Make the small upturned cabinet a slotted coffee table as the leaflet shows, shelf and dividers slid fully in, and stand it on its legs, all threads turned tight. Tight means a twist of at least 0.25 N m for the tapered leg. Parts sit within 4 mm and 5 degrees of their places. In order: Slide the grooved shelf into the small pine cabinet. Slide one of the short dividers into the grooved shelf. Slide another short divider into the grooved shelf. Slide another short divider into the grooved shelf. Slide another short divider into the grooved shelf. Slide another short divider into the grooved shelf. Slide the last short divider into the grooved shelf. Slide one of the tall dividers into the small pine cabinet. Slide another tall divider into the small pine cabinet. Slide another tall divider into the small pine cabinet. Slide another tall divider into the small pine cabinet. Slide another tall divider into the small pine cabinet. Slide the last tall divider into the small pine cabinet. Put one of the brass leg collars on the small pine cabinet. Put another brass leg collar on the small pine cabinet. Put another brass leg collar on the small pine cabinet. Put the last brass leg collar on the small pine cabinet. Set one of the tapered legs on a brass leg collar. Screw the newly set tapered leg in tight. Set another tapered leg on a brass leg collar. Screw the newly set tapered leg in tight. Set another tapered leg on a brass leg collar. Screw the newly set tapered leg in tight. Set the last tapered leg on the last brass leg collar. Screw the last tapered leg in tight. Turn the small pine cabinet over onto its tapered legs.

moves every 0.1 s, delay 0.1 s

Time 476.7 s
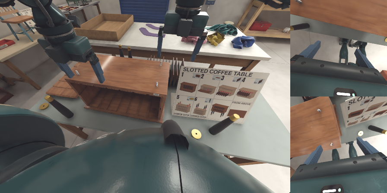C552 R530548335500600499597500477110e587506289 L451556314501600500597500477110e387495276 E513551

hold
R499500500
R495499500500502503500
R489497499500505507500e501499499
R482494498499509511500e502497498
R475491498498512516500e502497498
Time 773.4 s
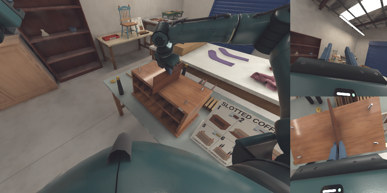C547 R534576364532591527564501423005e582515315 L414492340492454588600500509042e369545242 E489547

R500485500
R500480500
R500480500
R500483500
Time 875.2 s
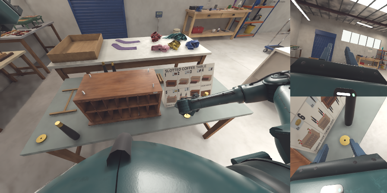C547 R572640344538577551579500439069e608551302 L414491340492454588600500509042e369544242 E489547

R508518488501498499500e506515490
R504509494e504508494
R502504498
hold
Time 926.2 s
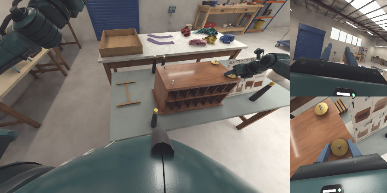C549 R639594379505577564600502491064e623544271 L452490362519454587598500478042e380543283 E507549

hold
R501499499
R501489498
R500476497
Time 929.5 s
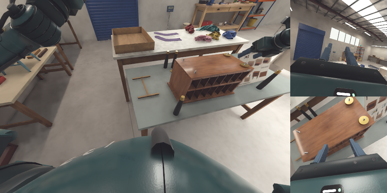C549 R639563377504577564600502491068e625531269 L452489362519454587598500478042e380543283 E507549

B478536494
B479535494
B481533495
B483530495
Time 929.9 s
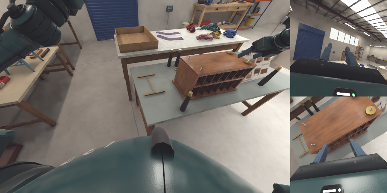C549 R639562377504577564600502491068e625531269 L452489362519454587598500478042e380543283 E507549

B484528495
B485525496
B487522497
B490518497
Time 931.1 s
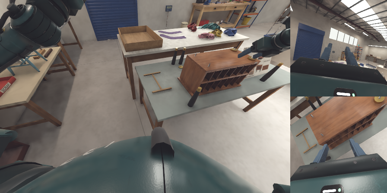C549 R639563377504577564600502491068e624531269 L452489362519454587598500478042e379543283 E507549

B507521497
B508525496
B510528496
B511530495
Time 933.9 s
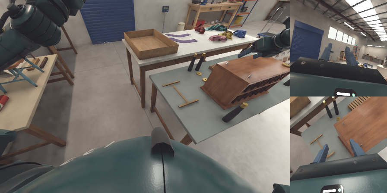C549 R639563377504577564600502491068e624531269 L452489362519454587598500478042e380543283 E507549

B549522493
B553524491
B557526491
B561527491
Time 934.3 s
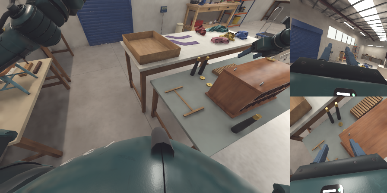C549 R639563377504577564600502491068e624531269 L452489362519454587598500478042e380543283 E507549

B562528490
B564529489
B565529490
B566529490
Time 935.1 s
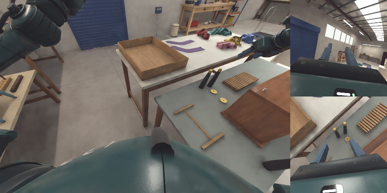C549 R639563377504577564600502491068e624531269 L452489362519454587598500478042e380543283 E507549

B557525491
B552523492
B548522493
B543520493
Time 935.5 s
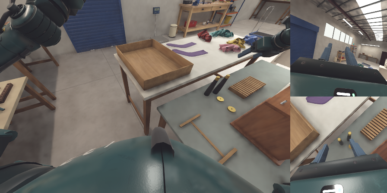C549 R639563377504577564600502491068e624531269 L452489362519454587598500478042e380543283 E507549

B538517494
B532514495
B526512496
B519509497
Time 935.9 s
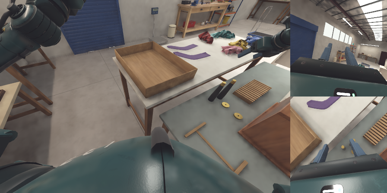C549 R639563377504577563600502491068e624531269 L452489362519454587598500478042e380543283 E507549

B513506498
B506503499
hold
hold
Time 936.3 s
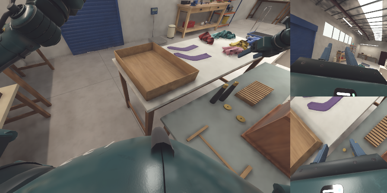C549 R639563377504577563600502491068e624531269 L452489362519454587598500478042e380543283 E507549

hold
hold
hold
hold
hold
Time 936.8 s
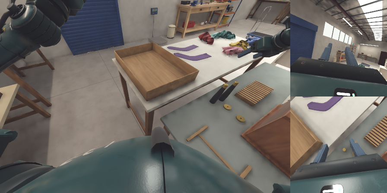C549 R639563377504577564600502491068e624531269 L452489362519454587598500478042e380543283 E507549

R500503500 L500503500
R500510500e500509500 L500510500e500509500
R500518500e500519500 L500518500e500519500
R500524500e500523500 L500524501e500523499
R500523500e500520500 L500523500e499520499
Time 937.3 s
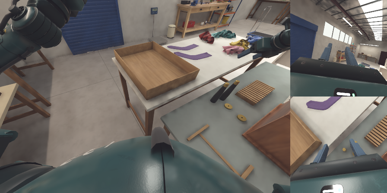C549 R639563377504577564600502491068e624533269 L452490362519454587598500478042e380545283 E507549

R501522500e500520500 L500521499e500520500
R500520500e500521500 L500520500e500521501
R499522500e500522500 L500522500e500522500
R500520500e500522500 L500520500e500522501
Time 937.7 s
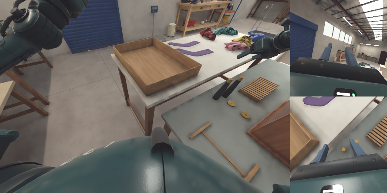C549 R639564377504577564600502491068e624533269 L452490362519454587598500478042e379544282 E507549

R501514500e499518501 L500514500e501518502
hold
hold
hold
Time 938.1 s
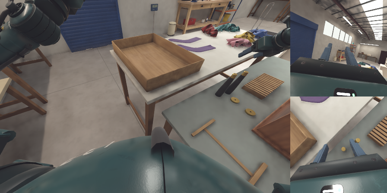C549 R639562377504577564600502491068e624530269 L452488362519454587598500478042e380542283 E507549

hold
hold
E497499
E482494
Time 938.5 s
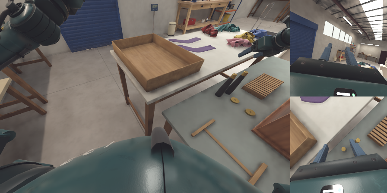C549 R639562377504577564600502491068e624530269 L452488362519454587598500478042e380542283 E507549

E455486
E422476
E390467
E367460
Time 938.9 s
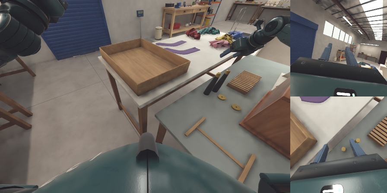C545 R605563402491577563599502512068e613532293 L426490347500454589600500499042e371543255 E495545

E354457
E354457
E367460
E391467
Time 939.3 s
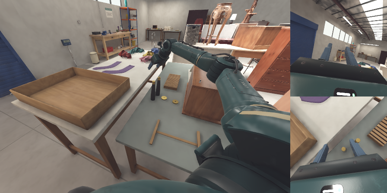C534 R485568428456577546574502568068e555536344 L371494279449454573582500557042e380548173 E460534

E423477
hold
hold
hold
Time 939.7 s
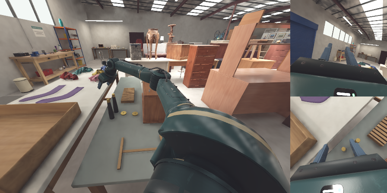C529 R421570411444577529548502588068e514538355 L361496234428454552559500581042e404550136 E441529

hold
hold
hold
hold
R508509500500504500500
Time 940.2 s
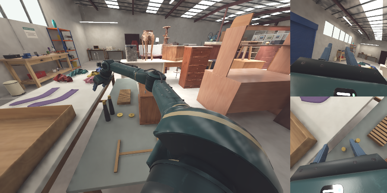C529 R419570410443577529547502588068e513538355 L361496232428454551558500581042e405550135 E440529

R516519502500509500500
R525530504500514500500
R531536504501518500500
R534539504501519500500
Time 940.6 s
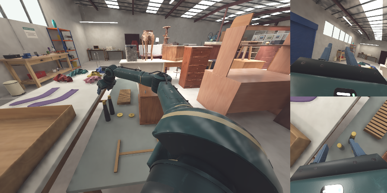C529 R429582411450577540563501577068e523542356 L361496232428454551558500581042e405550135 E440529

R534539504500519500500
R535540504500520500500
R535540504500520500500
R535539504500519500500
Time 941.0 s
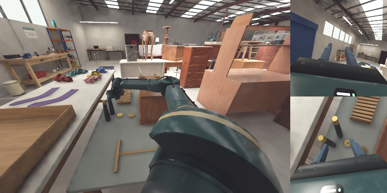C529 R444599413463577553583501556068e532546356 L361496232428454551558500581042e405550135 E440529

R535540503500519499500e508507499
R535540503500520499500e505506499
R534539503501519500500e504507499
R535539503501519500500
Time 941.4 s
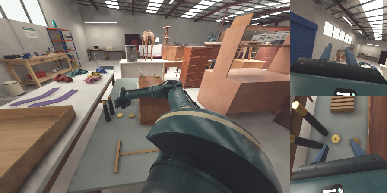C529 R459617414481577561595500530068e536550355 L361497232428454551558500581042e405550134 E440529

R532536502500518500500
R525527501500514500500
R516518500500509500500
R508509500
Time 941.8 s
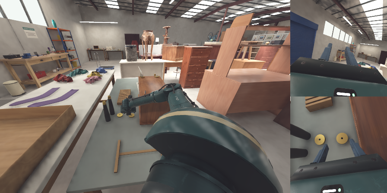C529 R470629415494577564600500509068e536553355 L361497232428454551558500581042e405550134 E440529

R503503500500502500500
hold
hold
hold
R500507507
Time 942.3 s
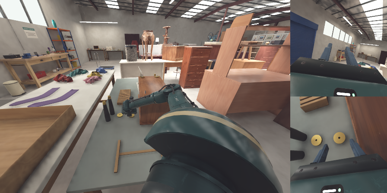C529 R471630415495577564600500508068e536554355 L361497232428454551558500581042e405550134 E440529

R501515514500499500500
R501519515
R501517515
R500515513
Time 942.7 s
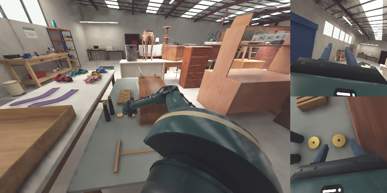C529 R471636420494577564600500508068e531557355 L361497232428454551558500581042e405550134 E440529

R499514512
R499512510
R499509508
R500508506
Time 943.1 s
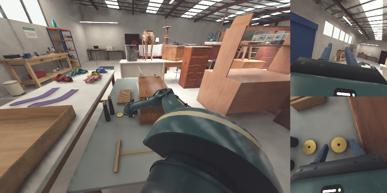C529 R471642425494577564600500508068e527560354 L361497232428454551558500581042e405550134 E440529

R499507505
R500504504
hold
hold
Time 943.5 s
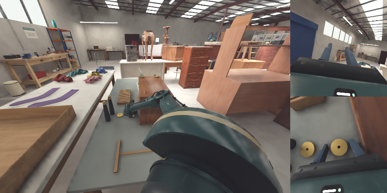C529 R471643427494577564600501509068e525562354 L361497232428454551558500581042e405550135 E440529

R500502501500500500460
R500502501500501500460
R500502501500501500460
hold
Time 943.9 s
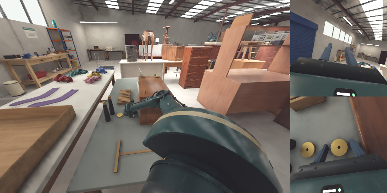C529 R471643427494577564600501508068e525562354 L361497232428454551558500581042e405550135 E440529

hold
R500502501500499500460
R501502501500499500460
R501502501500500500490
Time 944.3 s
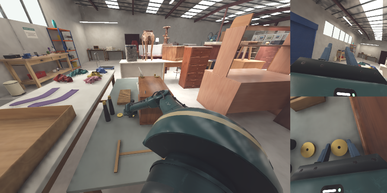C529 R471643427494576564600501509051e525562354 L361497232428454551558500581042e405550135 E440529

R501502500500500499490
R501502500500500500490
hold
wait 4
R501492499e502492502
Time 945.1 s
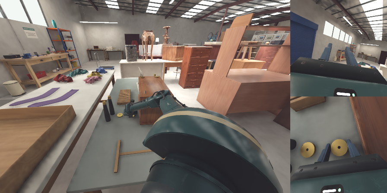C529 R471643427494576564600501509051e525562354 L361497232428454551558500581042e405550135 E440529

R501480498
R500468498500501500500
R500463497
R500459498500502500500
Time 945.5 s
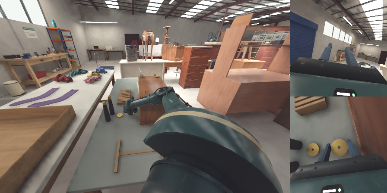C529 R471632426495577564600500508051e530556355 L361497232428454551558500581042e405550134 E440529

R500455499500503500500
R500451500500504500500
R500448500500504500500
R501448500500504499500
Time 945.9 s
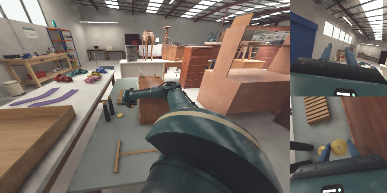C529 R471611425498577564600501503051e535549355 L361497232428454551558500581042e405550134 E440529

R501448500500505499500e503484501
R503448500500505500500
R506449499500505500500
R515453495500506500500
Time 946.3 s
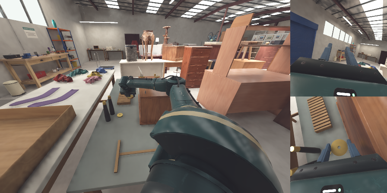C529 R473589425503577564600500496051e537543355 L361497232428454551558500581042e405550134 E440529

R525456492500506500500
R536465489500506499500
R542474488500505499500
R544481487500505500500
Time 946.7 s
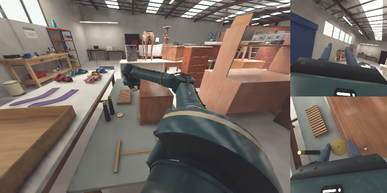C529 R487573421508577563599500487051e548542353 L361497232428454551558500581042e405550134 E440529

R542484487500505500500
R532489490
R521493494500502499500
R511496497
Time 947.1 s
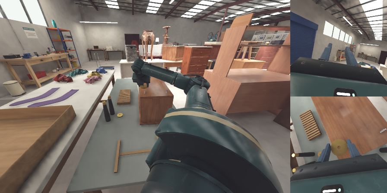C529 R501568416512577563598500482051e559543348 L361497232428454551558500581042e405550134 E440529

hold
hold
R500500500
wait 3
R501505498500500501500
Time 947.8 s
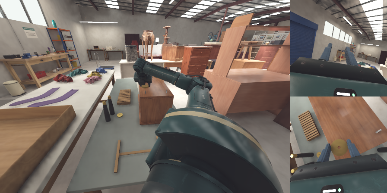C529 R502568416512577563598499482051e560543348 L361497232428454551558500581042e405550134 E440529

R502511496500500502500
R502512496
R501509498
R500505500
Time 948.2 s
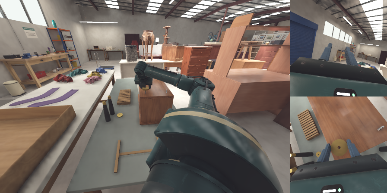C529 R503572415511577563598501482051e562544347 L361497232428454551558500581042e405550134 E440529

hold
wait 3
R500501499
R499503499
R499504500
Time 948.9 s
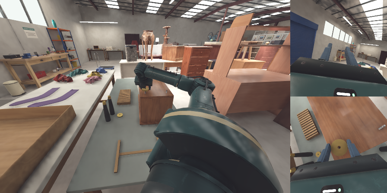C529 R503573415511577563598501482051e562544347 L361497232428454551558500581042e405550134 E440529

R500505500
R500505500
R500504500
R500504499
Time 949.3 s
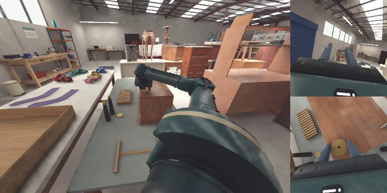C529 R502575415511577563598501482051e562544347 L361497232428454551558500581042e405550134 E440529

R500505499
R500505499
R500504500
R500504500
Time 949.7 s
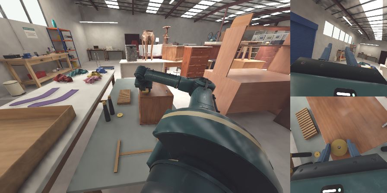C529 R502577415511577563598501482051e563544347 L361497232428454551558500581042e405550134 E440529

R500505499
R500505499
R499504500
R499504500
